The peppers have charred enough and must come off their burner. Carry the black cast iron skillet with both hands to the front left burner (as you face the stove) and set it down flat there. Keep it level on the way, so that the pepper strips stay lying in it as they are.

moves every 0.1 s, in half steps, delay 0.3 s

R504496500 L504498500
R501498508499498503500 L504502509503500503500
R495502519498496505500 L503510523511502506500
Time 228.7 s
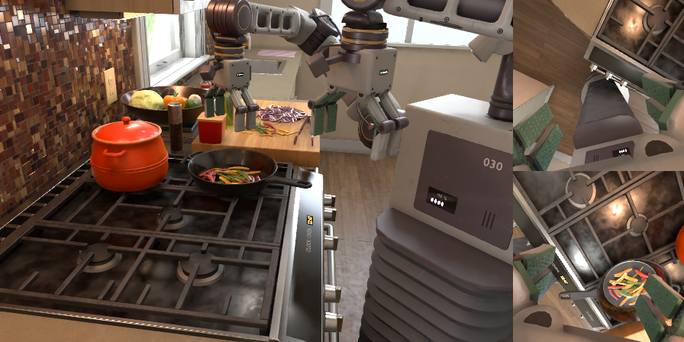C524 R488575486500600500440500580112e546534568 L540558406501600500440501580112e625519357

R491508536497496508500 L504520540520502511500
R486512549498494512500e530518529 L504530555526502515500
R483514557497492514500e543510530 L506536565531504517500
R483512562497490514500e542520532 L507538567534504518500
R483514562497490514500e536528533 L504538566534502518500
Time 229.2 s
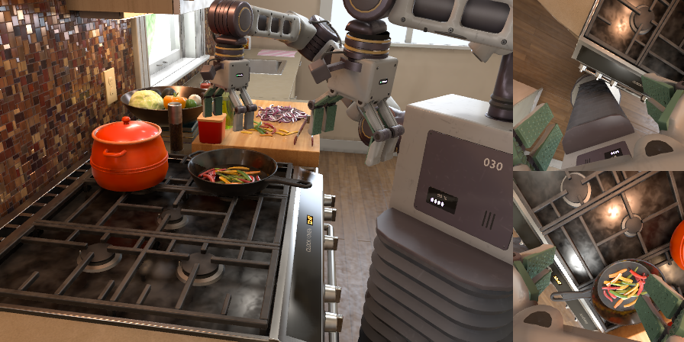C524 R485578495493600497436498577112e549540573 L539564417492599515442483580112e626522352

R482518560497492514460e539526529 L502540566534502518460
R480518561497492514460e543520525 L502542566535504520460
R482520560497492514460e544518522 L502546566532504519460
R482520560497492514460 L504546566532504519460
R482524560497492514460 L504546566534504518467
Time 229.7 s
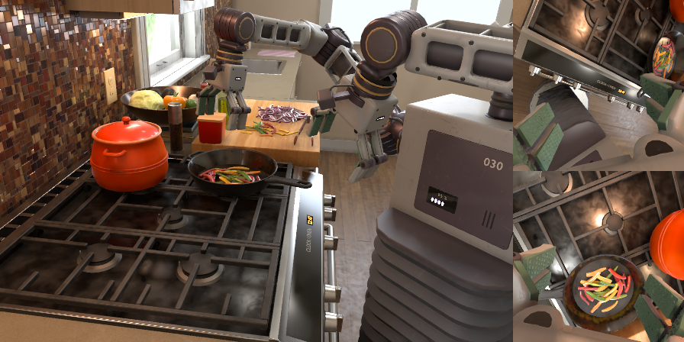C524 R479583510482598493431493572104e562546582 L540574433479588542449453572098e628531342

R482526560497492514460 L503550564534504518500e484544478
R482528560497490514465 L503552564534504518500
R482530560497490512500 L504554566535502520500
R482532560497492514500 L505556568533502521500
R482532560497492514500 L505556568532504519500
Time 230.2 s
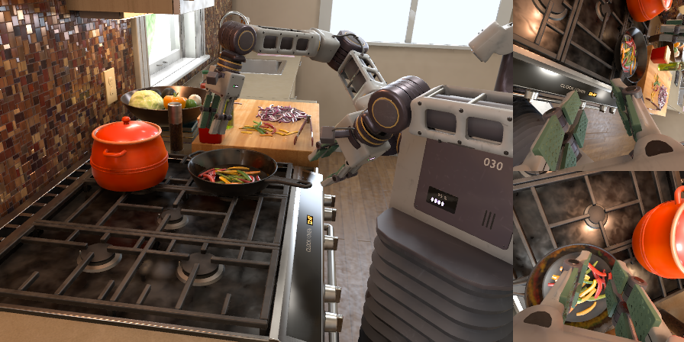C524 R473592528470594487426485566017e575551588 L540589453466565568462424553045e625541336

R484534559497492514500 L504558566532504519500
R482536560497492514500 L503562564534504518500
R482538560495492515500 L506564565534504518500e433528537
R483536557497492512500 L504560561531502517500e429536543
R485532552497494512500 L504556555527502517500e433558537
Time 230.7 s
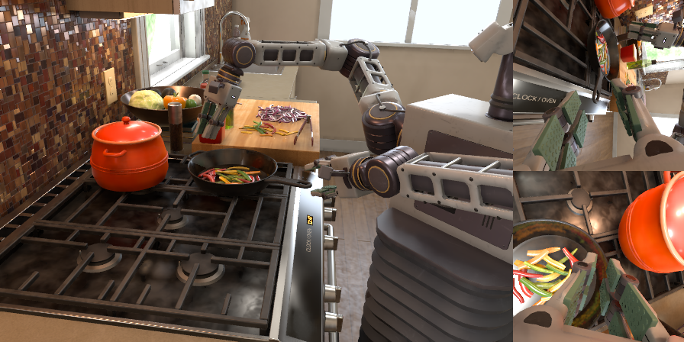C524 R468601543460590481424479561017e584557590 L540604469460538584476408531045e613551339

R489526540498494510500 L504546544523502514500
R493518529499496507500 L505534533517502510500
R496508517500498504500 L504518520509500507500
hold
L504500500
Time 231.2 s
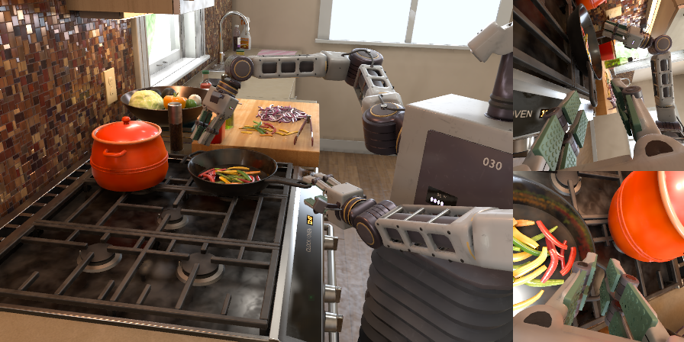C524 R463610556453585476422473557017e589563592 L540617483459512590489401508045e598565347

L504498498500500500500
hold
L502498499
hold
R504496500
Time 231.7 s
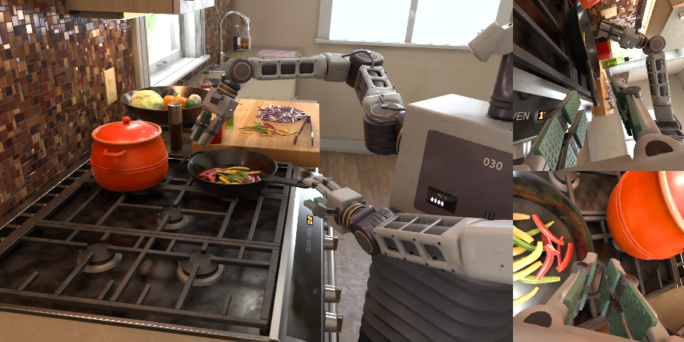C524 R463610557452585476422473557017e589564592 L541618484459510591491401507045e597567347

R506494499 L504496498
hold
R504494498
hold
hold
R489506509 L494508527
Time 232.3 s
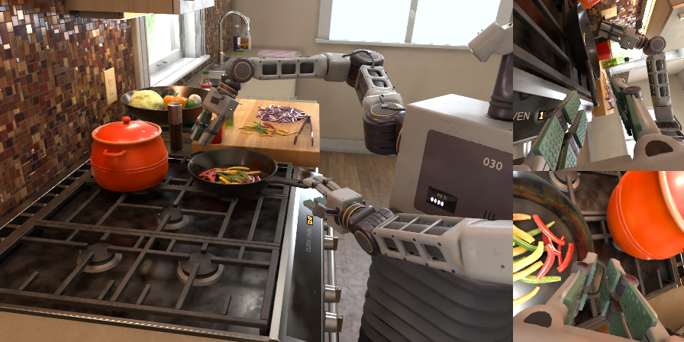C524 R463610557453585476422473557017e589563592 L541618484459510591491401507045e597567347

R476518515 L481518554500498500500
R474528515 L470522578
R481528512 L463518587e445510584
R491524508 L467512581e452510586
R497524503 L473506570500498500482
R499520503 L480502550
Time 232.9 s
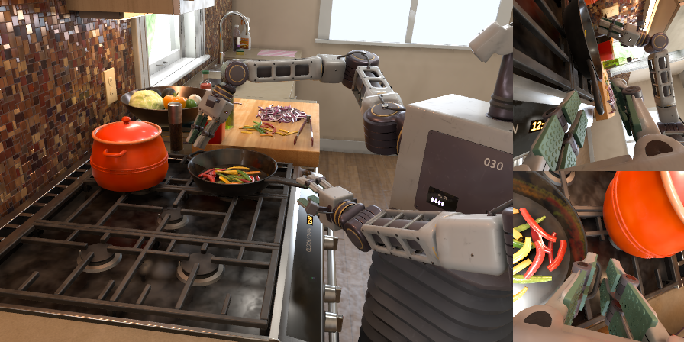C524 R458615559453585476422473557017e584565592 L535623496458510590490401507045e586569362

R499516503 L488500533501500502460
R501508502 L493498518
R503504501
L499498503
hold
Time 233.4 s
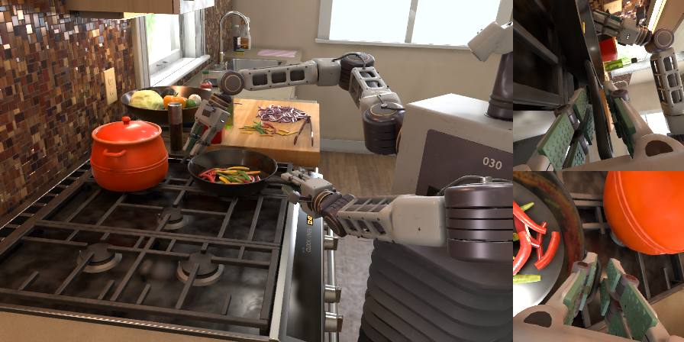C524 R456621561452585476422473557017e583565593 L529625511458509590491401506011e581572374

hold
R502502499500498500484
hold
hold
hold
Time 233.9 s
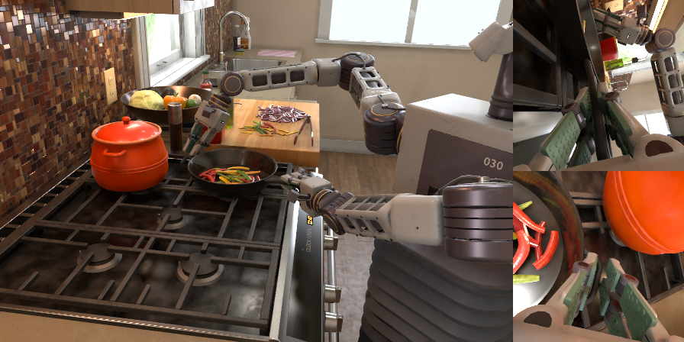C524 R456622561453585476422473556013e583566593 L529625511458511590489401507010e581571374

hold
hold
R501488502 L501492502
R499478503 L501486502
R496464502 L502474499
R501450497 L504460494
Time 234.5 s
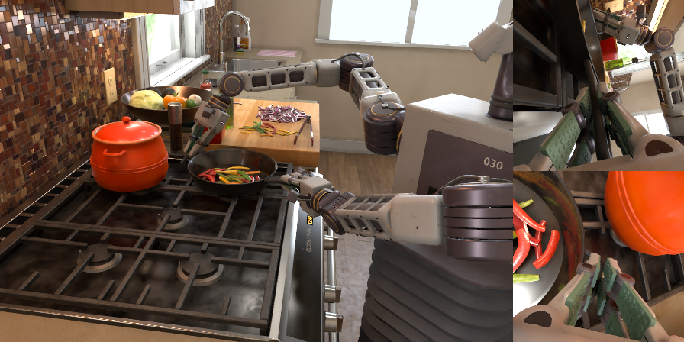C524 R456622561453585475421473556009e582566593 L529625511458511590489401507010e581571374

R505446491 L508454488
R505450487 L508458483
R503458492 L505466487
L504480494
R501484502
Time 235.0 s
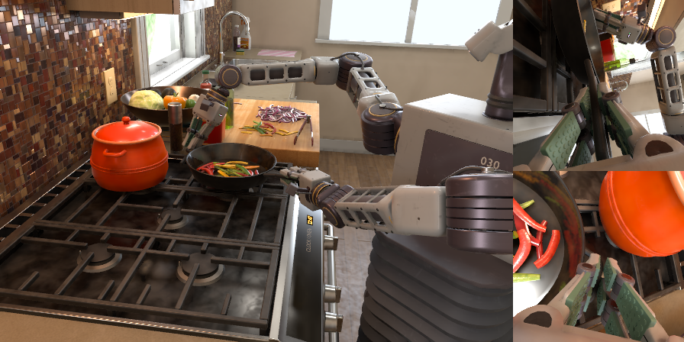C524 R456615560454585475421474556009e582565592 L528619510458511590490401507010e582567372

L504492500501498502500
R503484501 L506490498
hold
R504482498 L506490493
R502484488 L506490482
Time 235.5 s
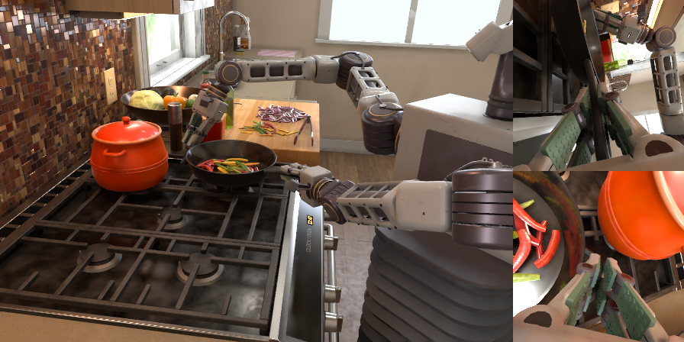C524 R455613559454585475421474556009e582565592 L528617510458511590490401507010e583565372

R501486476 L508492468
R502484454 L508492447
R502482434 L508492427
R501482415 L508492407
R501484404 L508492397e549540416
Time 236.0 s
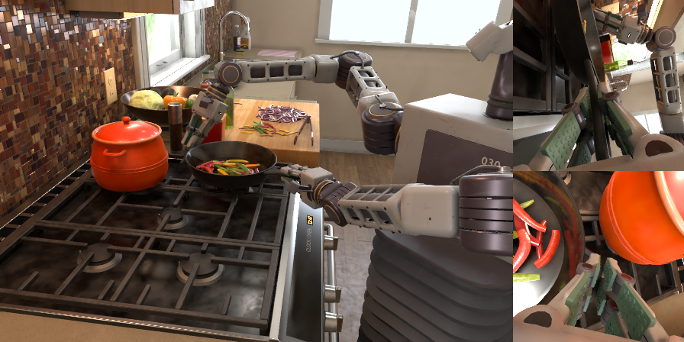C524 R456613552454585475421474556009e581564592 L528617502458511590490401508010e585566366

R498482408 L507492399e554526423
R497482416500502504500 L505492409e551512437
R494484420 L504494412e547488452
R493482412 L501490404e544454466
R490484404 L499492396e543436478
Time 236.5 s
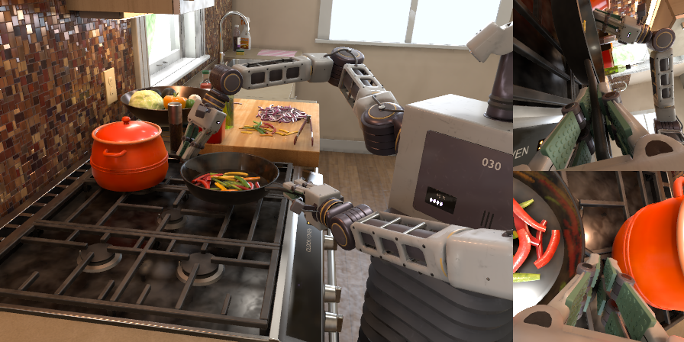C524 R455613529454585476422473556009e572562591 L528617479458511590490401507010e598573345

R486484400 L496492393
R481482399 L491492393
R477482401 L487490393
R476482404 L486492395
R475482406 L485492398
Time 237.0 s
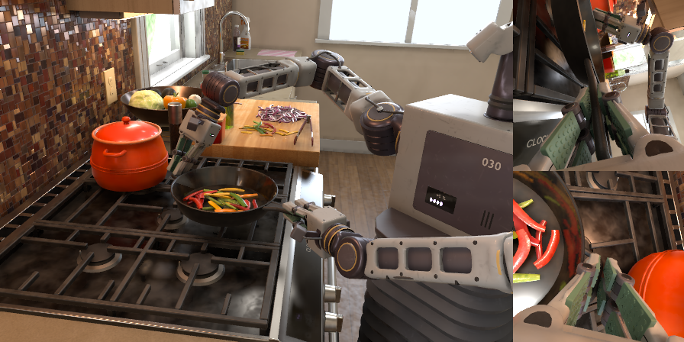C524 R453613502454585476422473556009e553565586 L526617453458511590490401507010e610558338

R475484411 L483492403
R475486420 L484494411e520512481
R478490433 L487500423e516532476
R484494448 L491504439
R487498464 L496508454
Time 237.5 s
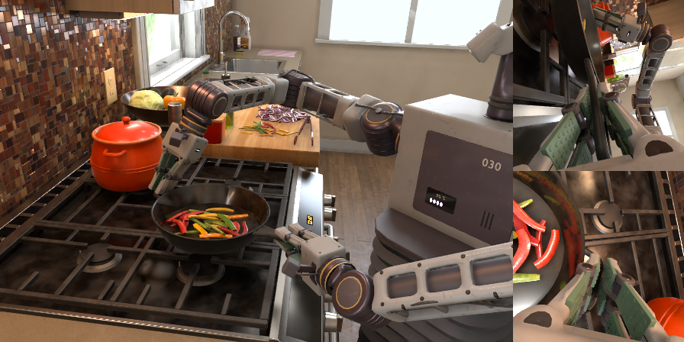C524 R446614475454585476421474556009e529580574 L519618425458511590490401508010e617552335

R492502482 L498510470
R495504493 L502514484
R498504501 L504512490
R501502502 L504510494
R504502500 L503506497
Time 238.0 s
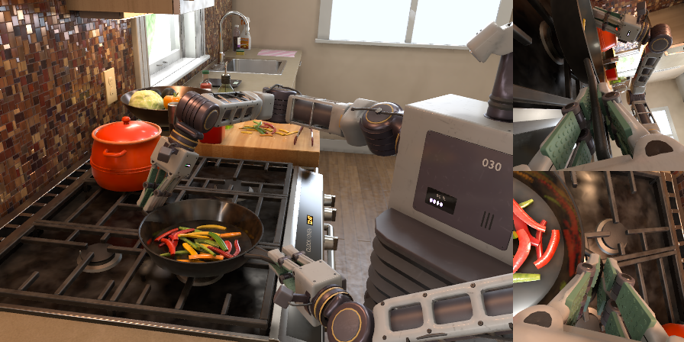C524 R444618467454585475421474556009e521587567 L517622417458511590490401507010e618556333

R506500499 L504502498
R506494499 L504496498
R506492499 L502494499500500504500
hold
hold
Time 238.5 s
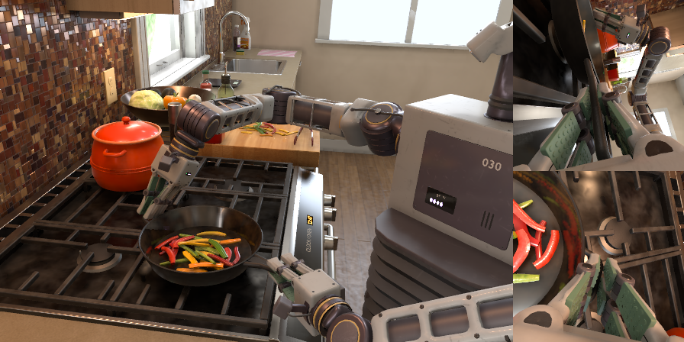C524 R444622467453585476422472556009e522587567 L517625417458511590489401506010e617558332

R504498498498500501510 L503498501500500504524
R504498498498500501508
hold
hold
R506494498 L505498491501500502512
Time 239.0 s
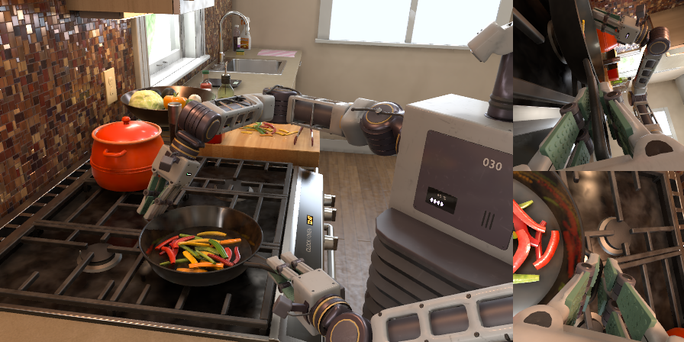C524 R444622467452584475422472556017e522587567 L517625417458510590490401507028e617559333

R507480495 L514494477
R512462493 L524490455
R516446491 L534486436e546500474
R519434490500502500528 L541484422500500500514e554498473
R521424487 L543480417e555492477
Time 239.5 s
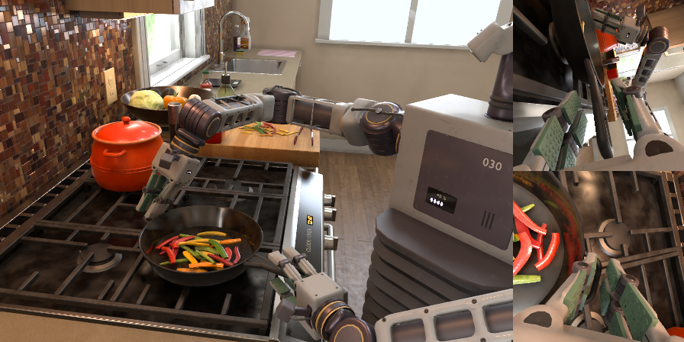C524 R445617466453584475422473556017e521587567 L520624410458510590491401507046e620558331

R519424488 L539474423e548482486
R515436489 L531468439e538480493
R510456493 L520468461
R506476498
L506494498
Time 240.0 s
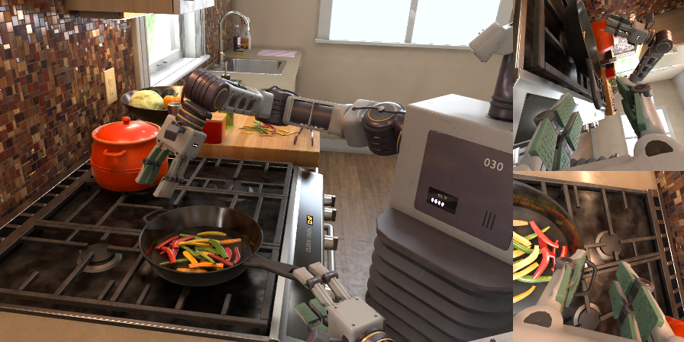C524 R449601463453584475422473557045e517588562 L529619392458510590491401506060e635555325

hold
hold
hold
hold
R504496500501500502500
hold
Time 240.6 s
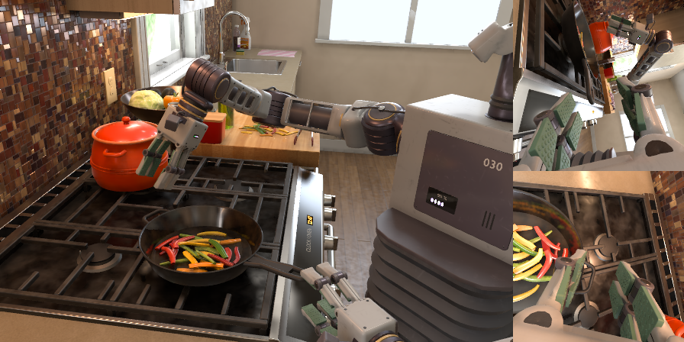C524 R450598462453585475422473557045e516588561 L530617390458510590491401506060e637554325

L504496498
hold
hold
L503496501
hold
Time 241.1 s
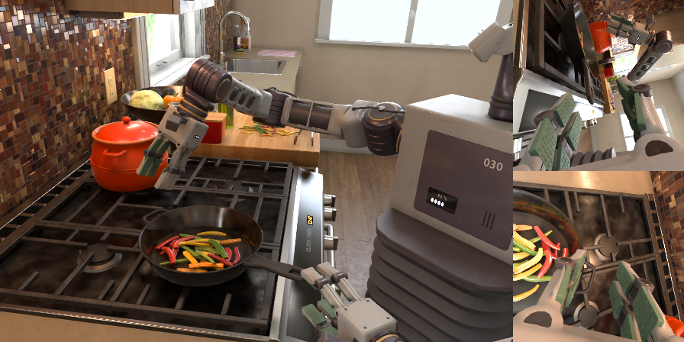C524 R450598462452584476422472557045e516588561 L530616390458510590491401506060e637554325

hold
hold
hold
hold
hold
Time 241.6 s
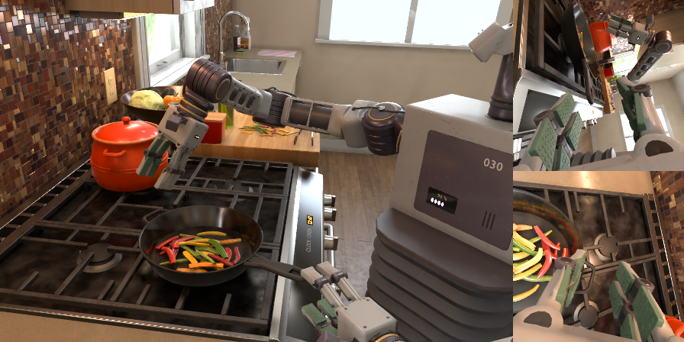C524 R450598462452584476422472557045e516588561 L530616390458510590491401506060e637554325

done
